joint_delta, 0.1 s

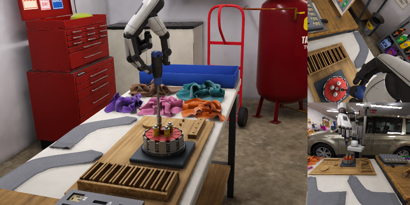R joints -9 23 67 -17 90 -66, 651 136 303, -22 -26 -94, 64 69 -34, 36, tips 21 38 177, 34 95 178, 9 95 178, -14 57 93, -30 56 84. Torso joints 453. Base. Camera 11 933 506, 61 -74 -30, -78 -63 -4

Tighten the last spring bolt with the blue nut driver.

R507533453514586248501t500500500i500500500r500500499l500500500 B500500500
